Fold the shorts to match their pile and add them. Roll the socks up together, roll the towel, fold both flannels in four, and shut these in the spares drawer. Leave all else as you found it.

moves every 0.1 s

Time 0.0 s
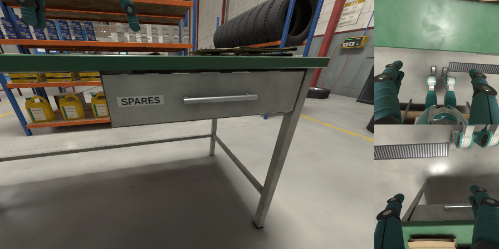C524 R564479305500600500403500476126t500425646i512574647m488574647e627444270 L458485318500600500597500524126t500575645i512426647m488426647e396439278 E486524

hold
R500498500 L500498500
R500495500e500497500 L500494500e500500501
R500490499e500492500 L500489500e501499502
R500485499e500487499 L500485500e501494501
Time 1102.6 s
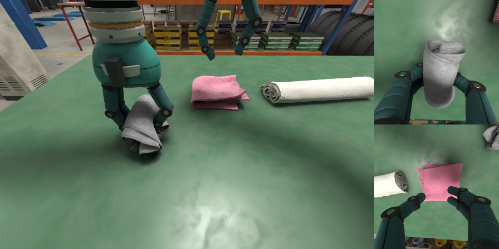C543 R521523331510599502401510504043t500469645i512529647m488529647e573471284 L478546296498600500600502494016t500521646i512489647m488488647e414455282 E500543

R489509501 L499485500e499487498
R489509501 L500484500
R489510502500501499500 L500483500t500491497
R489511502500501498500 L497483500i500506498m500507498
R488511502501500497500 L494481500t500492497
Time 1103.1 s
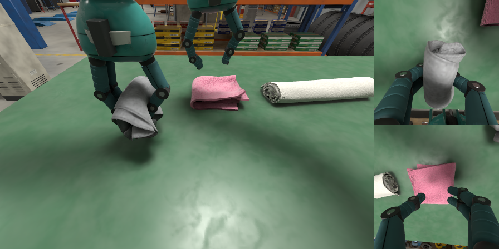C543 R514529332512599502401511505043t500469645i512529647m488529647e565473285 L477537296498600500600502494012t500519645i512490646m488489646e412448281 E500543

R488511502501500497500 L492480500
R489511501500501497500 L490481500m500507498
R490512501500501497500 L487481500t500493498i500506498m500506498
R491512502500500497500 L485483499
R493511502500500498500 L485485499i500505498
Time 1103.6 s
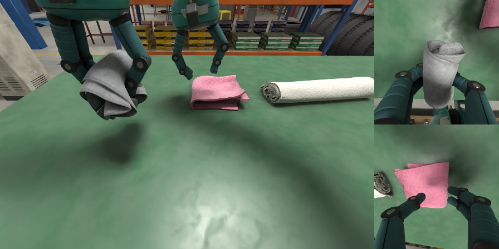C543 R509535333518598502402517506043t500469645i512529647m488529647e556475285 L471527295498600500600502494013t500520645i512490646m488489647e405442276 E500543

R495510501500501498500 L485488499t500493498
R497510500 L485490499
R498509500 L485492499t500494498m500505498
R498509500 L484493499
R499508501 L482493499i500504499
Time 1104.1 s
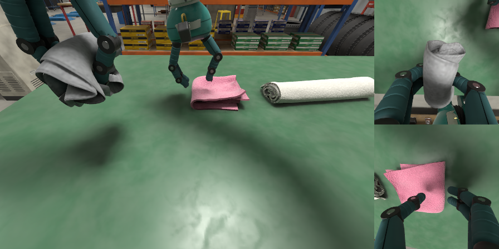C543 R507541333519598501402519507043t500469645i512529647m488529647e552478284 L463521295498600500600502494013t500520645i512490646m488489647e397439271 E500543

R499508501 L481493499
R499508500 L481494499e487493488
R499507500 L481495499
R499507500 L480495499
R499506500 L480495499t500494498
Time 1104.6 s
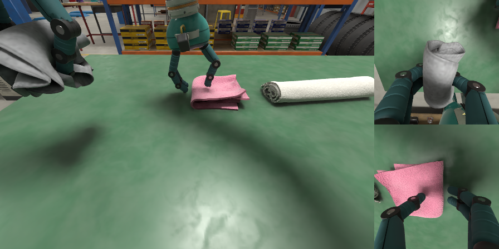C543 R506545334519598501402519507043t500469645i512529647m488529647e550480284 L452517294498600500600502494014t500520645i512489647m488489647e389437264 E500543

R499506500 L480496499500500501500
R499505500 L480497499
R500505500 L480498499
R500504500 L480498499
R500503500 L481498499
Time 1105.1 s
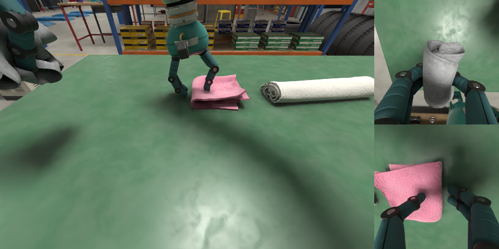C543 R506547333519598501402519507043t500469645i512529647m488529647e550481283 L441516294497600500600503494014t500520645i512489647m488489647e381437256 E500543

R500503500 L483499499
R500503500 L485500499
L490500499
R500501500 L497500500
hold
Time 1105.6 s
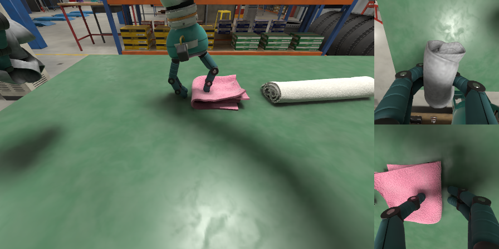C543 R506548334519598501402519507043t500469645i512529647m488529647e549481283 L434516293497600500600503494014t500520645i512489647m488489647e377437252 E500543

hold
Rt500500501
hold
R501500500500500499500t500505500i500495500m500495500
R502500500500500498500
R502501500500500497500t500506500i500495500m500495500
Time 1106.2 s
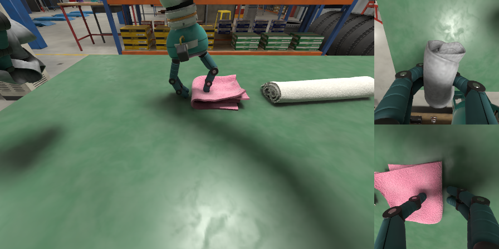C543 R507548334521598501402521507037t500472646i512526647m488526647e549481283 L434516293497600500600503494014t500520645i512489647m488489647e378437252 E500543

R502501500500499497500t500505500i500495500m500494500
R503500500500500498500t500505500i500495500m500495500
R503500500t500506500i500495500m500494500
R503500500500500500500t500505500i500495500m500494500
R504500500t500505500i500495500m500494500
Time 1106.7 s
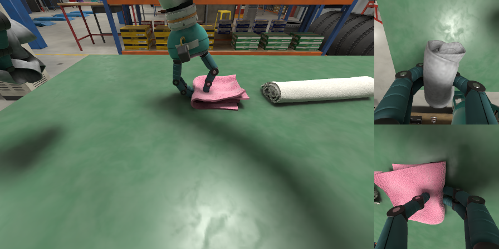C543 R508548333524597501403524507024t500478646i512520647m488519647e548481283 L434516294497600500600503494014t500520645i512489647m488489647e378437252 E500543

R504499500500500501500t500506500i500495500m500494500
R503499500t500506500i500495500m500494500
R503500500500500501500t500506500i500495500m500494500
R502500500t500507500i500495500m500494500
R501500500500500502500t500507499i500495500m500493499
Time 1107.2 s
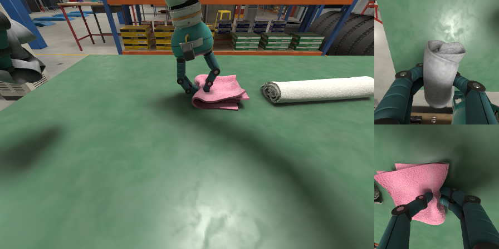C543 R510548333523597502403522507012t500484647i512514647m488512647e551481284 L434516294497600500600503494014t500520645i512489647m488489647e378437252 E500543

R501499500t500508499i500494500m500493499
R501499500500500502500t500502499i500494500m500493499
Ri500493499m500493499
Ri500492499m500497499
Ri500492499
